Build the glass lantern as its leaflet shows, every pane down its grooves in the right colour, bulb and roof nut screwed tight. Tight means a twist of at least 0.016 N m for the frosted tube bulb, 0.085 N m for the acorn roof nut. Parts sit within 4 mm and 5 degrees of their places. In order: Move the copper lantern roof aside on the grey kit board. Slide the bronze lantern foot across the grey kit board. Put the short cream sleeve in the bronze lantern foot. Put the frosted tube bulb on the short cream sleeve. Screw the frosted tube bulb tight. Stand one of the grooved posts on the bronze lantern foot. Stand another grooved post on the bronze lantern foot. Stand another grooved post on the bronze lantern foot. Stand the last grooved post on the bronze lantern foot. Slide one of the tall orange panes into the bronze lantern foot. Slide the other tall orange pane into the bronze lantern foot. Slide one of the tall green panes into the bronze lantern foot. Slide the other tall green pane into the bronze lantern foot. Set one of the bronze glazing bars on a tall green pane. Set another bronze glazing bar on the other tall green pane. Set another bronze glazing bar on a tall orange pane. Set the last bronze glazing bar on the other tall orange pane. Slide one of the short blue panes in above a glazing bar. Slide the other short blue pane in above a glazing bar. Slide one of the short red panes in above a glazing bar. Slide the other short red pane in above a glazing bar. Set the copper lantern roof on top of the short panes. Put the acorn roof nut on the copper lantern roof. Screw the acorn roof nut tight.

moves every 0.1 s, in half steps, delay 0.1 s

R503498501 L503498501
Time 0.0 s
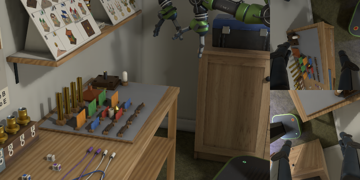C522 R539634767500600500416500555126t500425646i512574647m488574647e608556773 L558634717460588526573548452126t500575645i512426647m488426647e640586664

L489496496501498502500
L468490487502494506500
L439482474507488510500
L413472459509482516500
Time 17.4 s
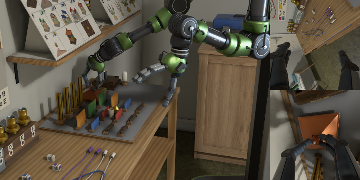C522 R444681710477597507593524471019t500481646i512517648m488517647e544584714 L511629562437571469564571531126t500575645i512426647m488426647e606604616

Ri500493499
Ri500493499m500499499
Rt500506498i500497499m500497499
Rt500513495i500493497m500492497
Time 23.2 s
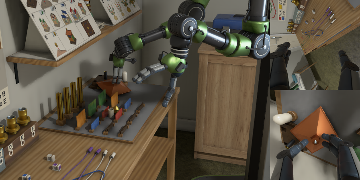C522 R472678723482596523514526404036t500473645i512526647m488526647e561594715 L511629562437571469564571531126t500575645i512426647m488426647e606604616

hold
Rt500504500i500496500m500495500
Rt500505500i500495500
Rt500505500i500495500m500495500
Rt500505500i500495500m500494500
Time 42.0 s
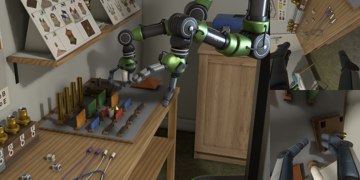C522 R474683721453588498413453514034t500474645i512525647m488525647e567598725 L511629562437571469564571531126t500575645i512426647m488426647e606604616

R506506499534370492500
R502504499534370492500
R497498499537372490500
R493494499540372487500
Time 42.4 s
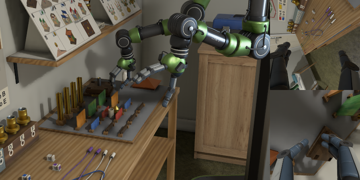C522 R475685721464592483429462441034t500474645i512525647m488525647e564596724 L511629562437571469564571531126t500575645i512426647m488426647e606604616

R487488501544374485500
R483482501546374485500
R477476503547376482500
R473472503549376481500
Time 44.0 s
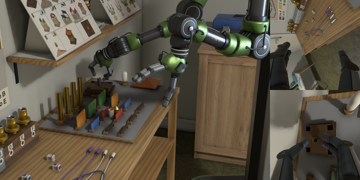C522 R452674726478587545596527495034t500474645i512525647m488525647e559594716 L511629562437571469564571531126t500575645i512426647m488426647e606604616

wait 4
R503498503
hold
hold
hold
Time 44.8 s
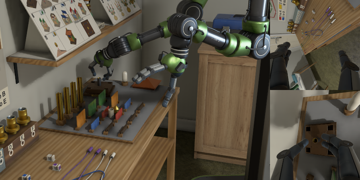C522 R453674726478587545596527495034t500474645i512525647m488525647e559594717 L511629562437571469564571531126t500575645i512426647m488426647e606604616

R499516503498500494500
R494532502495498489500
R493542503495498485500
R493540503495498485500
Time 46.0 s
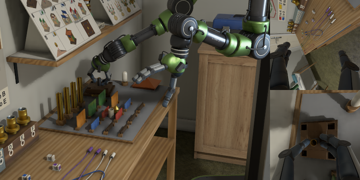C522 R451682726486590541598517495025t500478645i512521647m488520646e548587716 L511629562437571469564571531126t500575645i512426647m488426647e606604616

Rt500504500i500495500
Rt500504500i500495500m500496500
Rt500504500i500495500m500495500
Rt500504500i500495500m500495500
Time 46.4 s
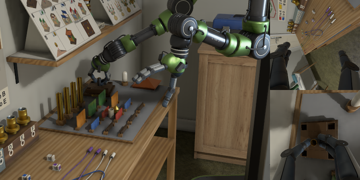C522 R451682726486590541598517495016t500483645i512515647m488516647e548587716 L511629562437571469564571531126t500575645i512426647m488426647e606604616

Rt500505500i500495500m500501500
Rt500499500i500495500m500501500
Rt500499500i500497500
Rt500509496i500493497m500491497
Rt500518492i500487494m500485495
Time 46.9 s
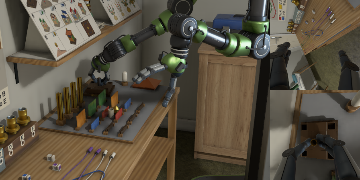C522 R451682726486590541598517495012t500484645i512511647m488515647e548587716 L511629562437571469564571531126t500575645i512426647m488426647e606604616

Rt500519491i500487493m500484494
Rt500517492m500486495
hold
Rt500517492i500488494m500485494
Rt500518492i500487494
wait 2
Rt500519491i500486494m500484494
hold
R502496499t500520490m500483493
Ri500485493m500482493
Rt500521490
hold
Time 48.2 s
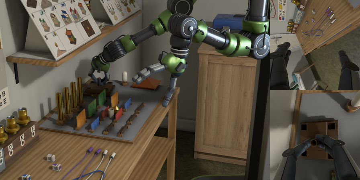C522 R451682726486590541598517495008t500487645i512509646m488514646e548587716 L511629562437571469564571531126t500575645i512426647m488426647e606604616

Rt500522489m500481492
Ri500484492
Rt500523488i500483492m500480491
R514496496
R531494491501504502500
R552496484500506500500
R569496479502508499500
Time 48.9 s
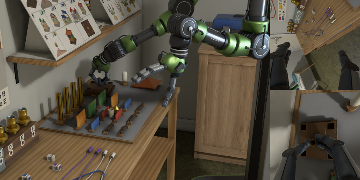C522 R452682726486590541598517494008t500485645i512508646m488512646e550588716 L511630562437571469564570531126t500575645i512426647m488426647e606604616

R579496477502510499500i500486493m500483493
R581496476502510499500
R577494477500510500500
R577496477500510500500
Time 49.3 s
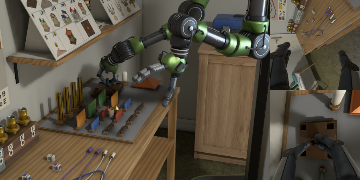C522 R464682722489590542598517489008t500484645i512508646m488511646e561595716 L511629562437571469564571531126t500575645i512426647m488426647e606604616

R574496479502510499500
R567496480503508501500
R554496483502506499500
R537496490
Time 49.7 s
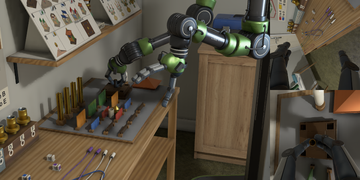C522 R474682719491590542597517484008t500484646i512507646m488511646e571599716 L511629562437571469564570531126t500575645i512426647m488426647e606604616

R522496495500502500500
hold
Rt500527486i500488494m500485493
hold
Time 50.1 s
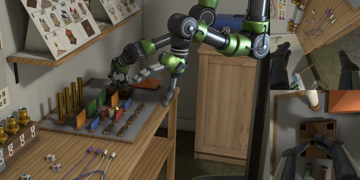C522 R476682718492590542597517483008t500484646i512507646m488511646e574600717 L511629562437571469564570531126t500575645i512426647m488426647e606604616

R512496497
R525496493
R543496488503502501500
R560496483503504501500
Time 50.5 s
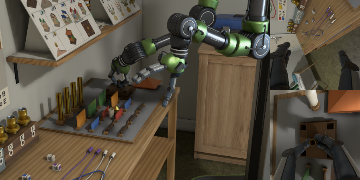C522 R477682718492590542597517483008t500484646i512507646m488511646e575600717 L511629562437571469564570531126t500575645i512426647m488426647e606604616

R570496481502506499500
R574496479500506500500
R572496480
R572496480500504500500
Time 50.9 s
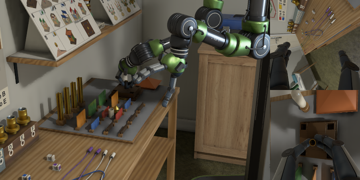C522 R487682715493590542597517480008t500484646i512507646m488511646e582602718 L511629562437571469564571531126t500575645i512426647m488426647e606604616

R572496480502504499500
R572496480502506499500
R572496480
R566496482502504499500
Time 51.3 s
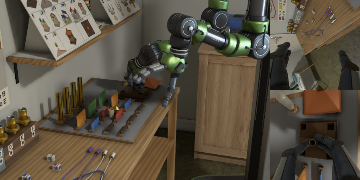C522 R497682712494590542596517478008t500484646i512507646m488511646e590603720 L511629562437571469564570531126t500575645i512426647m488426647e606604616

R556496484502504499500
R539496490
R524496494
hold
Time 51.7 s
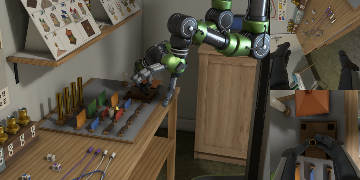C522 R504682709495590543596517476008t500484646i512507646m488511646e595604722 L511629562437571469564571531126t500575645i512426647m488426647e606604616

hold
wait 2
R504496500t500515494i500494498m500493497
R499496503t500501500i500499500m500500501
R497496503t500498500i500501500m500502500
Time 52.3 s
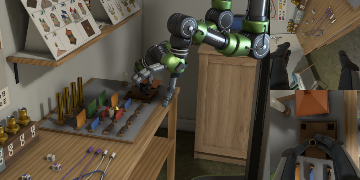C522 R504682709495590543596517476008t500484646i512507646m488511646e595604722 L511629562437571469564571531126t500575645i512426647m488426647e606604616

Rt500497500i500502500m500503500
Rt500496499i500503499m500504499
Rt500492500i500512500m500508500
Rt500492500i500517499m500513500
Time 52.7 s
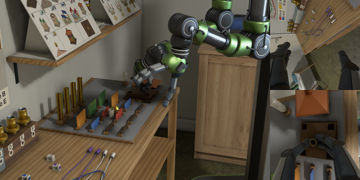C522 R504681710495590543596517476014t500481646i512511647m488514646e594604722 L511629562437571469564571531126t500575645i512426647m488426647e606604616

Rt500495500i500514500m500510501
Ri500507500
hold
hold
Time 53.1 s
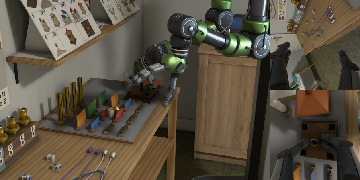C522 R504681710495590543596517476034t500474646i512525646m488525646e594604722 L511629562437571469564571531126t500575645i512426647m488426647e606604616

hold
R500502500
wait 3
R503484492
R504466483500502500500
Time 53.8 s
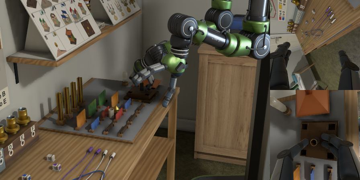C522 R504681710495590543596517476034t500474646i512525646m488525646e594604721 L511629562437571469564571531126t500575645i512426647m488426647e606604616

R501452471498514501500
R495450463496532500500
R485462454490564498500
R475476448485594496500
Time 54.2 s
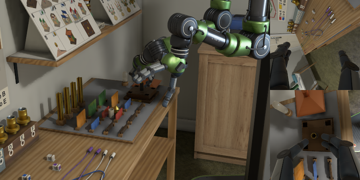C522 R504674705499591542592517465034t500474646i512525646m488525647e592603720 L511629562437571469564571531126t500575645i512426647m488426647e606604616

R466486443482616495500
R464492442481626497500
R465494445481630502500
R467496449483630505500
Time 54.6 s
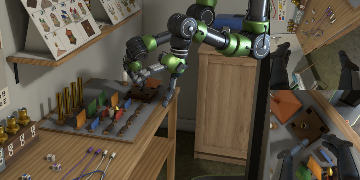C522 R499673694523594524552509415034t500474646i512525646m488525647e570597708 L511630562437571469564570531126t500575645i512426647m488426647e606604616

R470496450484630509500
R470496452485630511500
R472496451487630514500
R472498451490630517500
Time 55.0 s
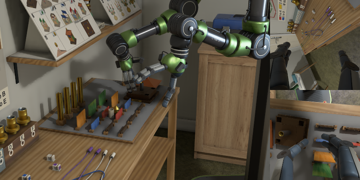C522 R493673685524597495479500402034t500474646i512525646m488525647e551586703 L511629562437571469564571531126t500575645i512426647m488426647e606604616

R474496450492630517500
R477494451494630516500
R478490453495630513500
R478486455497630512500
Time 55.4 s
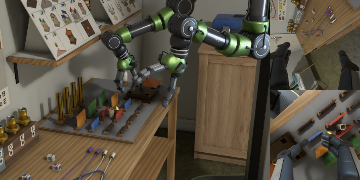C522 R488672676503598480418491443034t500474646i512525646m488525647e547584705 L511629562437571469564571531126t500575645i512426647m488426647e606604616

R477484456498630510500
R478482455498630510500
R478480453497630508500
R478478453498632510500
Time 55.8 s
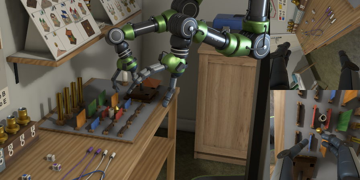C522 R483670668482597485402485515034t500474646i512525646m488525647e553589708 L511629562437571469564571531126t500575645i512426647m488426647e606604616

R477478451499632509500
R479480450501632508500
R476478449503632507500
R476480449503632507500
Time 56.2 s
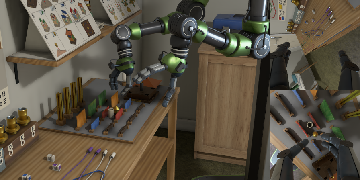C522 R478667660474596505440480578034t500474646i512525646m488525647e559592707 L511629562437571469564571531126t500575645i512426647m488426647e606604616

R472478451505632507500
R472478451505628507500
R473478453505616507500
R478482459504598505500
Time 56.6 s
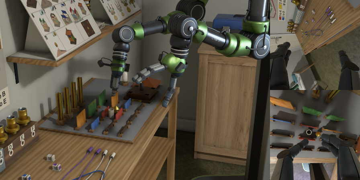C522 R474663653484595526510475596034t500474646i512525646m488525647e558590701 L511629562437571469564571531126t500575645i512426647m488426647e606604616

R486488473502564504500
R494492487501534502500
hold
hold
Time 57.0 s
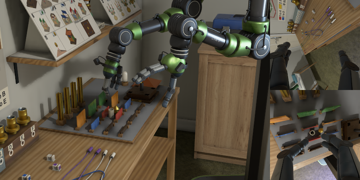C522 R471662649494595532544474586034t500474646i512525646m488525647e553584693 L511630562437571469564570531126t500575645i512426647m488426647e606604616

hold
hold
R503504501 L501504502
R503516501e500516500 L501516502e497518499
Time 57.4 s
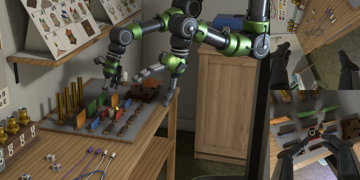C522 R471662649494595532545474585034t500474646i512525646m488525647e553584693 L511629562437571469564571531126t500575645i512426647m488426647e606604616

R501534502e500534500 L503534501e497536499
R502552504e497550499 L503550503e500550500
R501562502e497552497 L503560501e500554500
R501562502e497552497 L501562502e500556500
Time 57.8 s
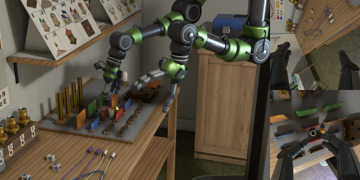C522 R471668649494595532545474586034t500474646i512525646m488525647e553589693 L511636562437571469564571531126t500575645i512426647m488426647e606608616

R503556501e497554499 L501556502e500556500
R503544501e503556501 L503544503e497556497
Re503542501 L503526503e497538497
hold
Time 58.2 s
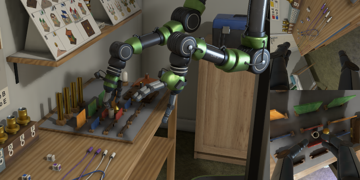C522 R471677648494595532545474586034t500474646i512525646m488525647e552598693 L511645562437571469564571531126t500575645i512426647m488426647e606618616

L501500502
hold
hold
R501514506
R498530512
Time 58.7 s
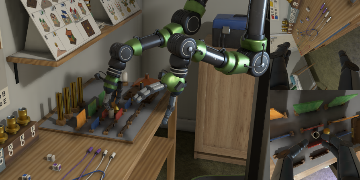C522 R471678648494595532545474586034t500474646i512525646m488525647e553601693 L511646562437571469564571531126t500575645i512426647m488426647e606620616

R498542516
R497544519
R498542516
R497534514
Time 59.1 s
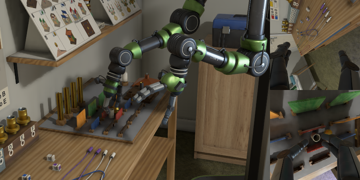C522 R471684650494594532545474586034t500474646i512525646m488525647e551599693 L511646562437571469564571531126t500575645i512426647m488426647e606620616

R499522509
hold
R503502503
R503500503t500504500i500496500m500496500
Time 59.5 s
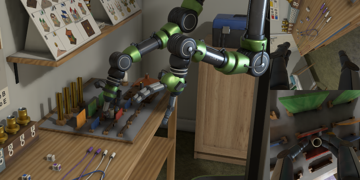C522 R470689652494594532545474586034t500474646i512525646m488525647e549598692 L511646562437571469564571531126t500575645i512426647m488426647e606620616

Rt500505500m500495500
Rt500505500i500496500m500495500
Rt500505500i500496500m500495500
Rt500505500i500496500m500495500
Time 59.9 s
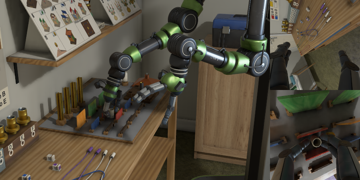C522 R470689652494595532545474586026t500478646i512522646m488521647e549598693 L511646562437571469564571531126t500575645i512426647m488426647e606620616

Rt500505500i500496500m500495500
Rt500505500i500496500m500495500
Rt500500499i500495500m500498500
Rt500503498i500498499m500498499
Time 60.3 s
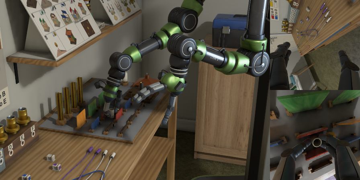C522 R470689652494595532545474586018t500482646i512519647m488517647e549598693 L511646562437571469564571531126t500575645i512426647m488426647e606620616

Rt500507497i500496498m500496498
Rt500510497i500495498m500494498
Rm500494498
hold
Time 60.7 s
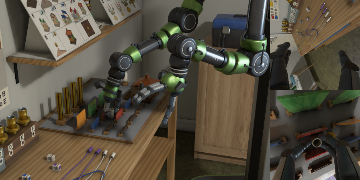C522 R470689652494595532545474586016t500483645i512517646m488516646e549598693 L511646562437571469564571531126t500575645i512426647m488426647e606621616

Ri500494498
hold
hold
R504482505
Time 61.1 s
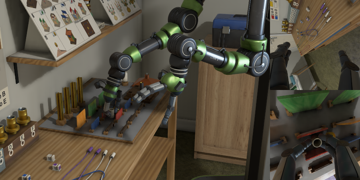C522 R470689652494595532545474586016t500484645i512518646m488516646e549598693 L511646562437571469564571531126t500575645i512426647m488426647e606620616

R508464509
R519448524500504500500
R532438543500506500500
R547440569500508500500
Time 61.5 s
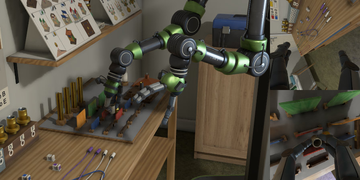C522 R472683654494595532546474585016t500484645i512517646m488516646e553602695 L511646562437571469564570531126t500575645i512426647m488426647e606620616

R559446590499510498500
R565456611499510498500
R569462620502510499500
R570466627502510499500
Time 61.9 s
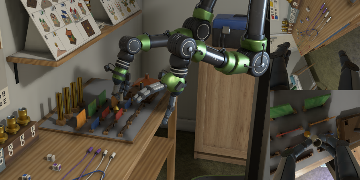C522 R481675669495595531550475583016t500484645i512517646m488516646e567612706 L511646562437571469564571531126t500575645i512426647m488426647e606621616

R571466628502510499500
R572466630502510499500
R571468628502510499500
R567476619502510499500
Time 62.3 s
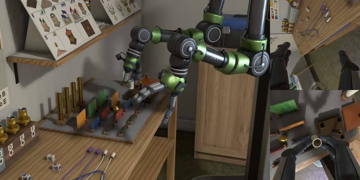C522 R493669690497595532555475580016t500484645i512517646m488516646e582618718 L511646562437571469564571531126t500575645i512426647m488426647e606621616

R559484605502508499500
R546498582502506499500
R532510558502506499500
R518512531
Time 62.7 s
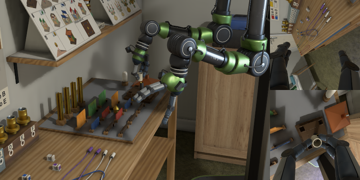C522 R502667707499595532558475577016t500484645i512517646m488516646e595620724 L511646562437571469564571531126t500575645i512426647m488426647e606620616

R508508514502502499500
hold
hold
hold
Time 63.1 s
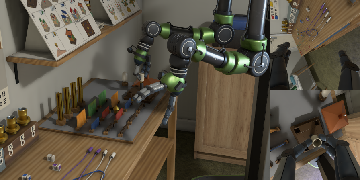C522 R504668709499595533559474577016t500484645i512517646m488516646e598620725 L511646562437571469564571531126t500575645i512426647m488426647e606621616

R502502499493500499500
R500506500486500497500
R500510500
R501512502
R503514501
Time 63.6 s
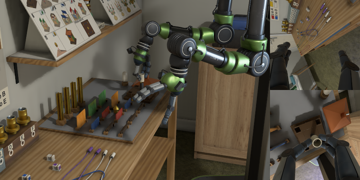C522 R504669709500596528559477578016t500484645i512517646m488516646e598620725 L511646562437571469564571531126t500575645i512426647m488426647e606621616

R503516501498500501500
R503520501
R501526502
R501534502
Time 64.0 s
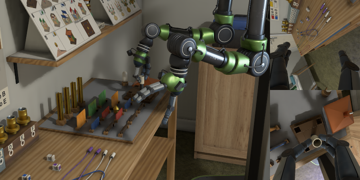C522 R504672709500596526559478578016t500484645i512517646m488516646e599620725 L511646562437571469564571531126t500575645i512426647m488426647e606621616

R500540500
R502538499
R502532499
Rt500506498m500493497
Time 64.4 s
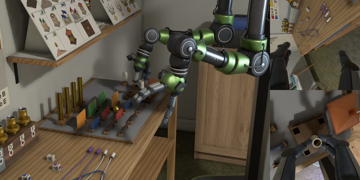C522 R503679709500596526559478578016t500484645i512517646m488516646e599620725 L511646562437571469564571531126t500575645i512426647m488426647e606621616

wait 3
R503502501t500503499i500497499m500497499
Rt500501500i500500501m500500501
Rt500499500i500502500m500502500
Rt500497500i500503500m500503500
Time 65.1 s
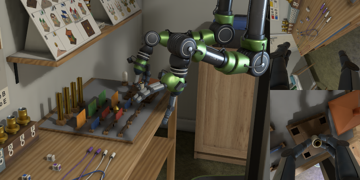C522 R504681709500596526559479578017t500483645i512518646m488516646e599620725 L511646562437571469564571531126t500575645i512426647m488426647e606620616

R501502502t500496500i500504500m500504500
Rt500492500i500507500m500507500
Ri500505500
Ri500503500
